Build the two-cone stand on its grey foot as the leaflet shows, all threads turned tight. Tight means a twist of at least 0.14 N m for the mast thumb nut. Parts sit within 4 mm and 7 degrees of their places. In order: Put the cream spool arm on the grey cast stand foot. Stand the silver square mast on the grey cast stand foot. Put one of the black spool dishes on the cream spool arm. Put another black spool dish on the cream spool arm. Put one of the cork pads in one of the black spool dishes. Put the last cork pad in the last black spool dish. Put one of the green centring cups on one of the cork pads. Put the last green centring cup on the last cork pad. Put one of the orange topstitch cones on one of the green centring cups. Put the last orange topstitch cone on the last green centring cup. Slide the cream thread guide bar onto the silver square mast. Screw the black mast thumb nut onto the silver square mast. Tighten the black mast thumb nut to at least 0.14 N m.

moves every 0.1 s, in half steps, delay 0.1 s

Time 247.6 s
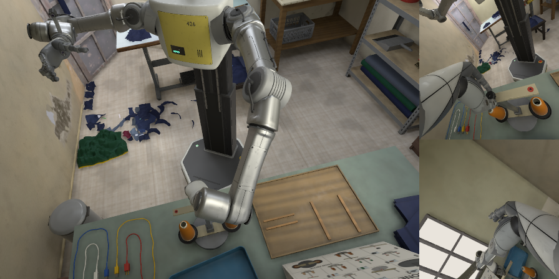C553 R384602410583493444444505417104t509490633i525612635m507613635r489613631e316635529 L479700337499600499544500410011t515468634i516431635m507452568r489453560e527618380

L500498504501616498500t500486496
L503498504500616496500t500486496
L503498504500618496500t500486496
L501498503499618497500t500486496e464458507
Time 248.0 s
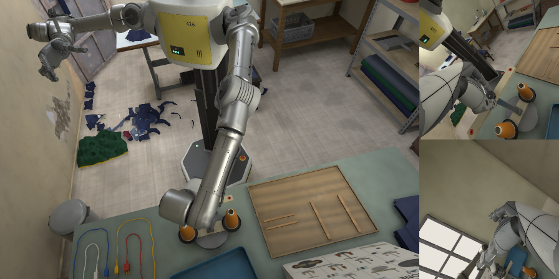C553 R384602410583492444444505417104t509490633i525612635m507613635r489613631e316635529 L479700337499600500464499407011t515468634i516431635m507452568r489453560e509621381

L501496503499618497500t500486496
L501498503499616497500t500486496e499444506
L503498504501616498500t500486496
L501496503500618500500t500486496
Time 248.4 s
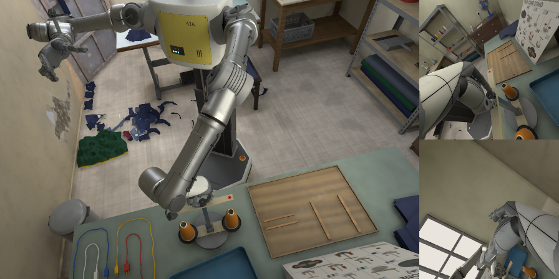C553 R384602410583492444444505417104t509490633i525612635m507613635r489613631e316635529 L479700337500600500411500455011t515468634i516431635m507452568r489453560e506609382

L502496501500618500500t500486496
L501498503500616500500t500486496e544452506
L501498503500616500500t500486496e566466505
L501496503500608500500t500486496
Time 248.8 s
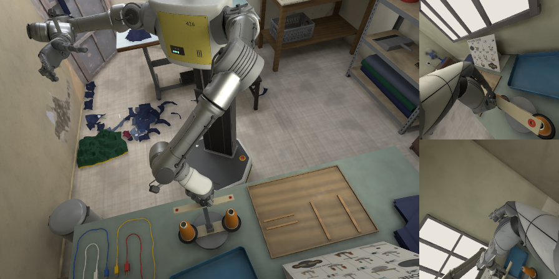C553 R384602410583492444444505417104t509490633i525612635m507613635r489613631e316635529 L479700337501600501411500545011t515468634i516431635m507452568r489453560e513596383

L501496503499566502500t500486496
L501498503499526502500t500486496
Lt500486496
Lt500491497i502510497
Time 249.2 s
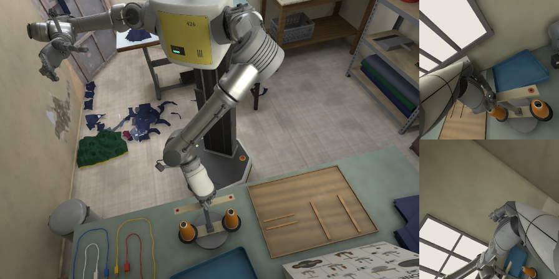C553 R384602410583492444444505417104t509490633i525612635m507613635r489613631e316635529 L479700337501600500444500583011t515468634i516431635m507452568r489453560e523591384

Lt499494498i501506498m500500501
Lt499494498r500501501
L505498503t500493499i501506499m500500502r500501502
Lt500493499
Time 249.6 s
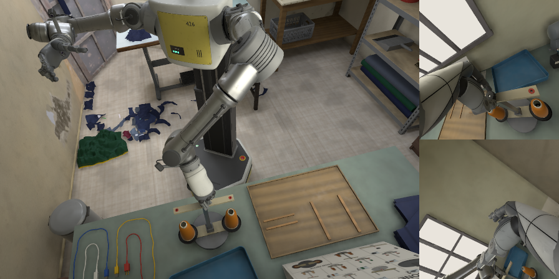C553 R384602410583492444444505417104t509490633i525612635m507613635r489613631e316635529 L478700337501600500444500583012t515469634i516431635m507452568r489453560e523591384

Lt500494499
Lt499494498m500500501
Lt499494498
Lt499494498
Lt499494499e491500500
Lt499494499e476490503
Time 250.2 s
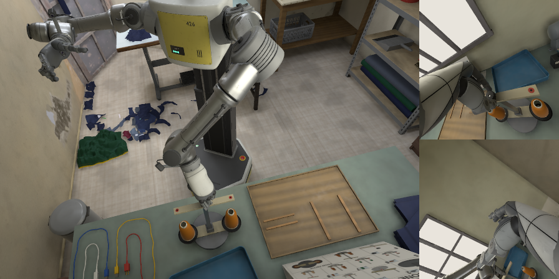C553 R384602410583492444444505417104t509490633i525612635m507613635r489613631e316635529 L478700337500600500444500583012t515469634i517430636m507452570r489454562e523591384

Lt499494499e468484505
L503498502500498500500t500497499i500503499e472486505
L502498501500496500500t500500499i500499500
L503498502500494500500
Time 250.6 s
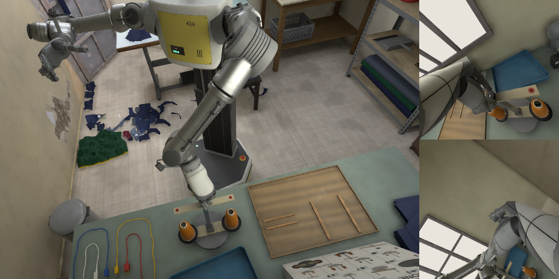C553 R384602410583492444444505417104t509490633i525612635m507613635r489613631e316635529 L478700337500600500444500583012t515469634i517430636m507452570r489454562e518588386

L503498502500492500500t500501500
L503498502500488500500i500499500
L503500502500480500500t500502500
L503500502500454500500t499504500i500495500
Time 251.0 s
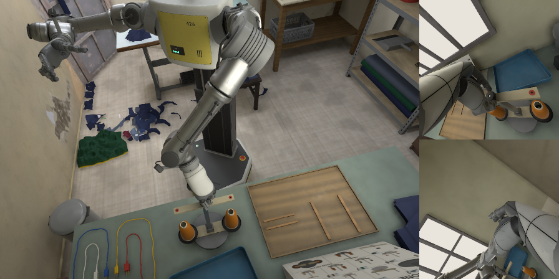C553 R384602410583492444444505417104t509490633i525612635m507613635r489613631e316635529 L478700337501600500439500579014t515471634i517429636m507452570r489454562e517588386

L502500501500420500500t499506500i500494500m500500502r500502504
L503498499500394500500t499504500m500501507r500502507
L503500499500386500500m500501508r500502507
L503500502500384500500
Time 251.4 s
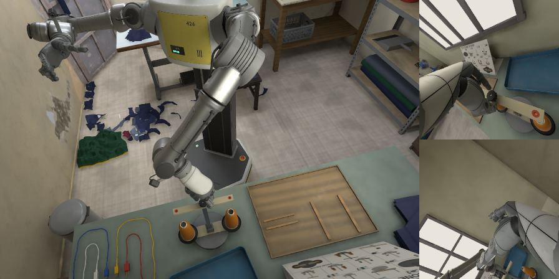C553 R384602410583492444444505417104t509490633i525612635m507613635r489613631e316635529 L479700337500600500408500539022t514476634i517423636m507452573r489456566e511595384

L505500503500384500500m500500503r500500502
L505500503500384500500m500500502r500500502
L505500503500384500500
L505500503499384502500
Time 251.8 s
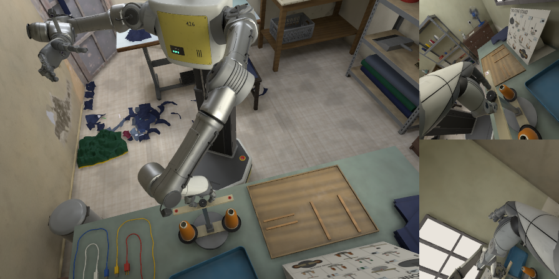C553 R384602410583492444444505417104t509490633i525612635m507613635r489613631e316635529 L478700337501600500409501458023t514476634i517422636m507453579r489457571e506611382

L505500503499384502500
L507500504499384502500e530556496
L507500504499384502500
L507498504499384502500
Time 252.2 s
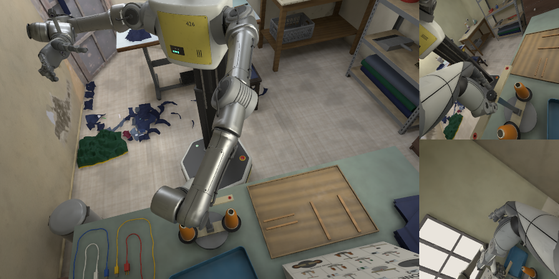C553 R384602410583492444444505417104t509490633i525612635m507613635r489613631e316635529 L478700337501600500470500405023t514476634i517422636m507453580r489457572e510624381

L507500504499382502500
L505498503499382502500
L505498503500384504500e623472513
L503496504500384504500
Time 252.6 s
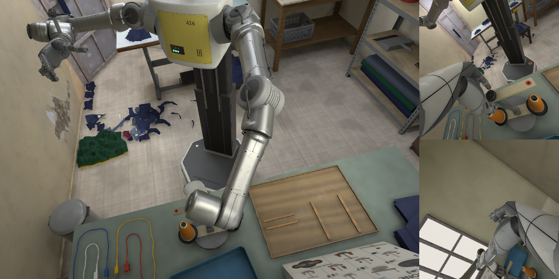C553 R384602410583492444444505417104t509490633i525612635m507613635r489613631e317635529 L479701337502600499550498413023t514476634i517422636m507453580r489457572e530623381

L503496504498382503500
L503494504498382503500
L503494504497384505500
L501496503496384503500
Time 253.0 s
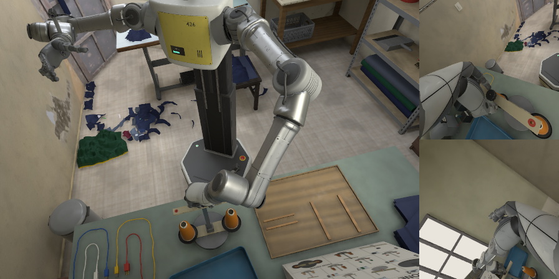C553 R384602410583492444444505417104t509490633i525612635m507613635r489613631e316635529 L479701337502600501598498478023t514477634i517422636m507453580r489457572e553614386

L498496503496384503500
L498496503496404503500
L498494503496440503500
L501496503497468501500
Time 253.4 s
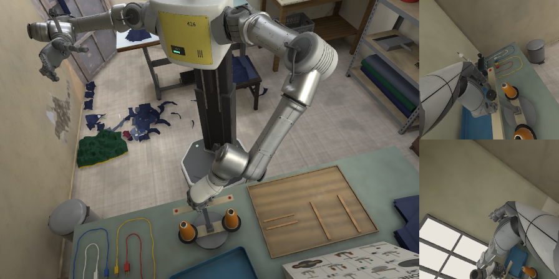C553 R385602410583492444444505417104t509490633i525612635m507613635r489613631e316635529 L479701337501600501588499548023t514477634i517422636m507453580r489457572e556598390

L503498502498480499500
L503498502498482499500
L502498501500480500500
L491492500498480503500e488492498
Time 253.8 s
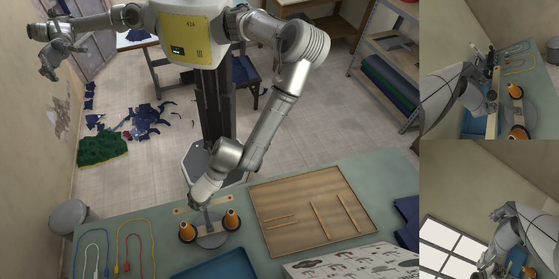C553 R384602410583492444444505417104t509490633i525612635m507613635r489613631e316635529 L479701337500600500574499567023t514477634i517422636m507453580r489457572e550590390

L494492499496480503500e512510500
L511504504499480497500e519518499
L515506506500480496500e508514498
L507500504499480497500e499508497
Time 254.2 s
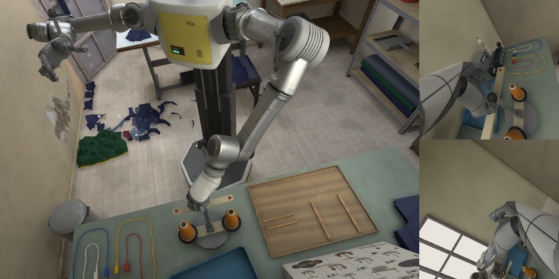C553 R384602410583492444444505417104t509490633i525612635m507613635r489613631e316635529 L478700337499600500562500578023t514477634i517422636m507453580r489457572e550590390

L501498503498478499500e493506496
L500498500498450499500e489516491
L497498501499414502500e486538483
L501500503500390500500e477562476
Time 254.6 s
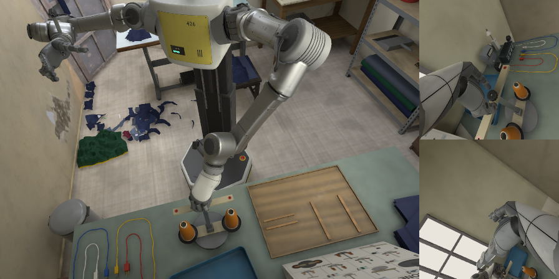C553 R384602410583492444444505417104t509490633i525612635m507613635r489613631e316635529 L479700337500600500543500590023t514477634i517422636m507453580r489457572e550592389

L503500504499384497500
L503500504499384497500
L499498502499384497500
L499498502499384497500
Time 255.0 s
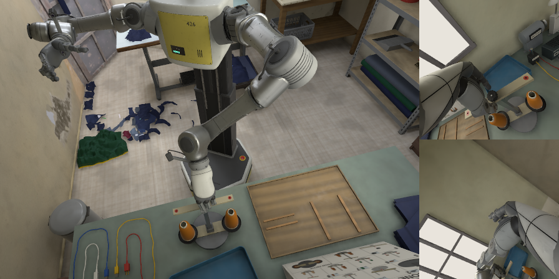C553 R384602410583492444444505417104t509490633i525612635m507613635r489613631e316635529 L479700337499600501466499594023t514477634i517422636m507453580r489457572e542600385

L499498502499386497500e400524483
L500498504500422496500
L501498503499464497500
L503498502
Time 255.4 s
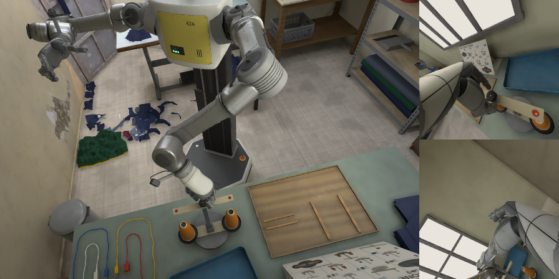C553 R384602410583492444444505417104t509490633i525612635m507613635r489613631e316635529 L478700337500600500412499547023t514477634i517422636m507453580r489457572e526604382

L503498502500500500500
hold
Li499503499
L500498500500502500500t500496500i499506499
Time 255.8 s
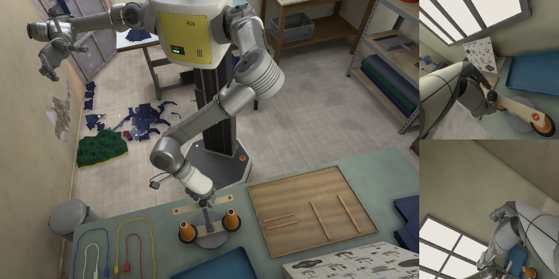C553 R384602410583492444444505417104t509490633i525612635m507613635r489613631e316635529 L479700337500600500410500544023t514477634i517422636m507453580r489457572e525604381

L503498499500508500500t501493501i500509500
L503498499500516500500t502490500i501510500
L503498502500526500500t502490500i501510500
L503498502500556500500t500499499i500503499
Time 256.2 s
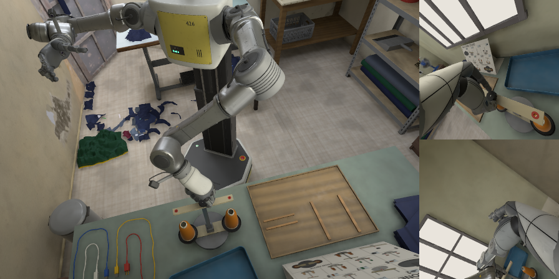C553 R384602410583492444444505417104t509490633i525612635m507613635r489613631e316635529 L478700337500600500413500549013t515471634i516430636m507453580r489457572e526604382

L503500502500590500500t500495498i501508497m500500499r500500498e563484510
L503500502499610502500t501489496i502513495m500500496r500500497
L504498505501616503500t501485496i502514496r500500497e596490521
L504498505501618503500t501485496m500500497r500500497
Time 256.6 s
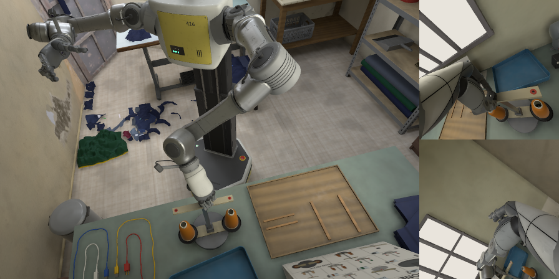C553 R384602410583492444444505417104t509490633i525612635m507613635r489613631e316635529 L478701337501600500451500587012t515471634i516432635m507453578r489457570e537601383

L503496504501618503500t501486496m500500497r500500497e592496528
L505498503501616503500t501486497m500500497r500500497
L505498503501616503500t500487497m500500497r500500497e554490523
L503498502503618504500t500487497m500500497r500499497
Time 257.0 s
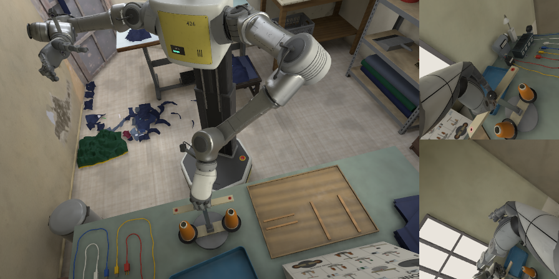C553 R384602410583492444444505417104t509490633i525612635m507613635r489613631e316635529 L478701337502600500532499595011t515469634i516431635m507453574r489457566e555600389

L503498502503618504500t500487497m500500497r500499497
L502498501501616503500t500487497m500500497r500499497e424456485
L501496498501616503500t500487497m500500497r500499498e415486476
L503496499502618501500t500487497m500499498e427528471
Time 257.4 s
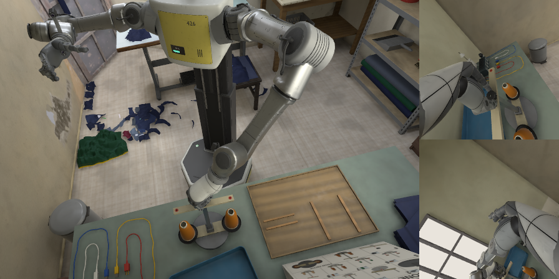C553 R384602410583492444444505417104t509490633i525612635m507613635r489613631e316635529 L478701337501600499592499540011t515470634i516431635m507453570r489456562e551592389

L504496500503618499500t500486496m500499498r500498499e445570467
L505498503503616499500t500486496e450596467
L508498502504616497500t500486496e439610470
L505498503504616497500t500487496e422616475
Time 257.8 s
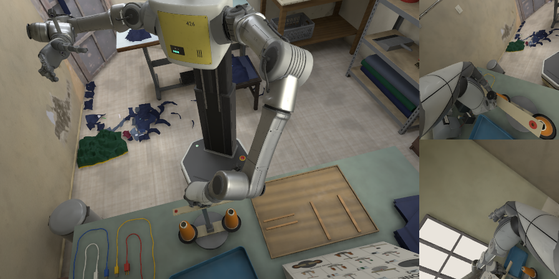C553 R384602410583492444444505417104t509490633i525612635m507613635r489613631e316635529 L478700337500600498591499458012t515470634i516431635m507452568r489454560e540602384

L503498502504616497500t500487496e399608480
L502498501502616497500t500487496
L499498502502616497500t500487497
L499496502500616496500t500487497
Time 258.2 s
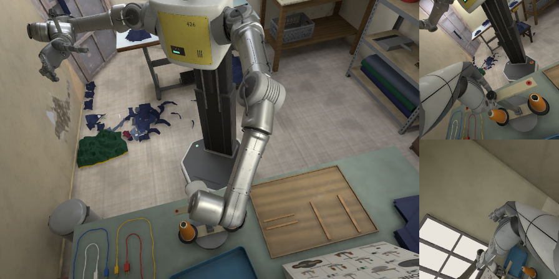C553 R384602410583493444444505417104t509490633i525612635m507613635r489613631e316635529 L479701337499600499540500408012t515469634i516431635m507452567r489453560e524621380

L500496504499616497500t500487497
L502496505499616497500t500487496
L503496504499616497500t500487496e456464505
L502496501499618497500t500487496
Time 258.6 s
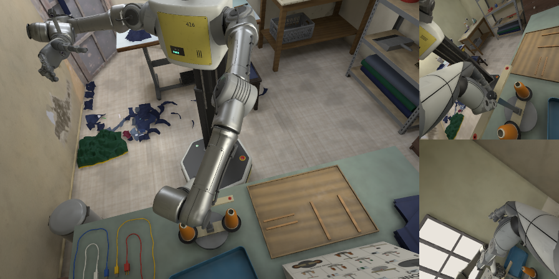C553 R384602410583492444444505417104t509490633i525612635m507613635r489613631e316635529 L479701337499600500460499409012t515470634i516431635m507452567r489453560e508619381

L502496501499618497500t500487497e493446505
L502496501499618497500t500487497
L502496501500616500500t500487497
L502496501500616500500t500487497e537448504
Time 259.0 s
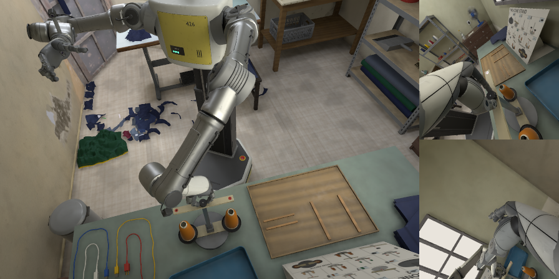C553 R384602410583492444444505417104t509490633i525612635m507613635r489613631e316635529 L479701337500600500402500479012t515470634i516431635m507452567r489453560e507607382

L501496503500616500500t500487496
L499496502500616500500t500487496
L501496503500614500500t500487496
L501496503499580502500t500487497
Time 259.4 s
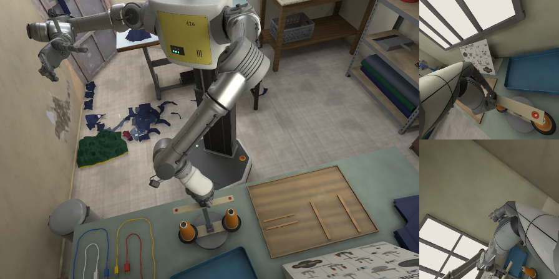C553 R384602410583492444444505417104t509490633i525612635m507613635r489613631e316635529 L479701337501600501419500558012t515470634i516431635m507452567r489453560e516595383

L503496504499536502500t500487497
Lt500487497
L499496502t500487496i503514495
Lt500487496
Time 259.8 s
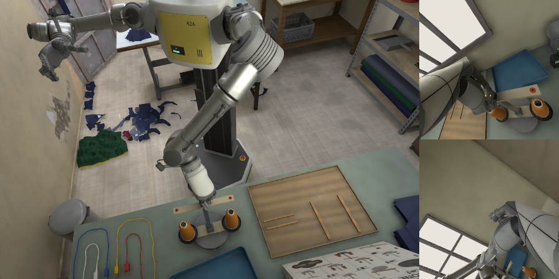C553 R384602410583492444444505417104t509490633i525612635m507613635r489613631e316635529 L479701337501600500445500583012t515470634i516431635m507452567r489453560e522591384

Lt499487497
Lt500486497
Lt500486497i501513496
Lt500486496
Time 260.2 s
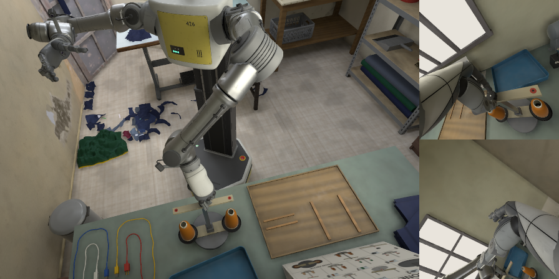C553 R384602410583492444444505417104t509490633i525612635m507613635r489613631e316635529 L478701337501600500444500583012t515470634i518432635m507452567r489453560e522591385

Lt500486496
Lt500486496
Lt500487496i502514496
Lt500492498i502508498
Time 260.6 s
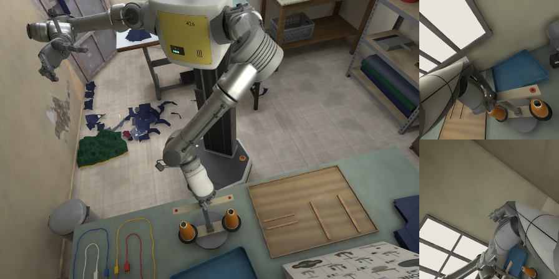C553 R384602410583492444444505417104t509490633i525612635m507613635r489613631e316635529 L478701337501600500444500583012t515470634i516432635m507452567r489453560e522591385

L503494502500496500500t500499500i500501500
L503494502500494500500t500501500i500499500
L501496503500492500500
L501498503500488500500t500501500
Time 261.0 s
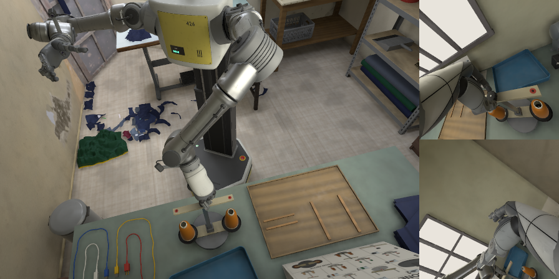C553 R384602410583492444444505417104t509490633i525612635m507613635r489613631e316635529 L478700337501600500442500581014t515471634i516430636m507452567r489453560e522591384

L503498502500480500500i500499500
L504498500500462500500t500504500i500496500
L504500500500432500500t499505500i500493500m500501505r500502504
L503502502500406500500t500504500m500502508r500503507
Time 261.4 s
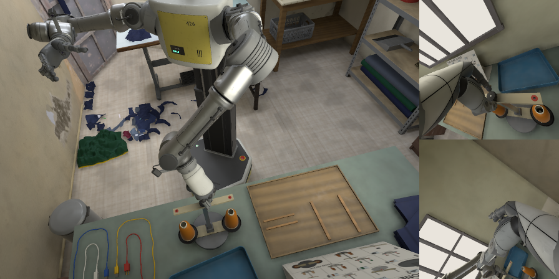C553 R384602410583492444444505417104t509490633i525612635m507613635r489613631e316635529 L478700337500600500426500567018t515474634i516427635m507452568r489453560e520593384

L502500501500394500500t500501500m499502508r500503507
L502500501500392500500m499500507r500501506
L503500502500394500500r500500504e456570492
L505500503500394500500
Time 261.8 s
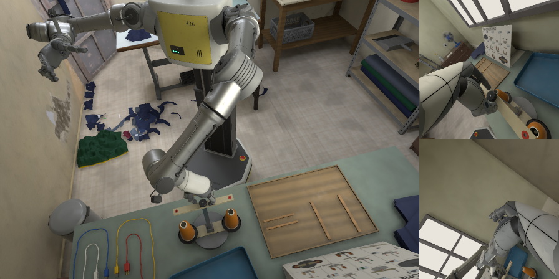C553 R384602410583492444444506417104t509490633i525612635m507613635r489613631e316635529 L478700337500600500400500499022t514476634i517422636m507454578r489457569e511604382

L505500503500394500500m500500502
L505500503500408500500r500500501
L505500503500448500500
hold
